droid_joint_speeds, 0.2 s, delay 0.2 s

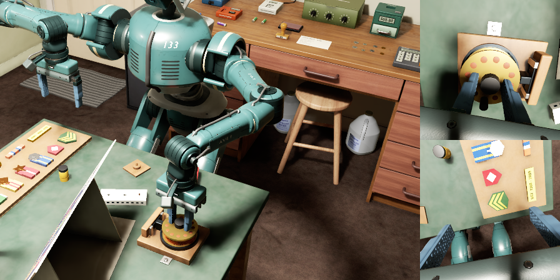R joints 114 42 -91 111 -68 97 -110, 390 -147 961, 0 0 -100, 0 -100 0, 110. L joints 99 44 -99 66 97 -90 -165, 571 338 850, 0 -1 -100, -11 -99 1, 34. Torso joints 247. Base. Camera 1350 740 1707, -75 -33 -57, -43 90 5

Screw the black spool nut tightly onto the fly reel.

[0.00, -0.01, 0.00, -0.01, 0.00, 0.00, 0.00, 0.00, 0.04, -0.01, 0.06, -0.04, -0.01, -0.10, 1.34, 0.69, 0.000, 0.000, 0.000, 0.00]
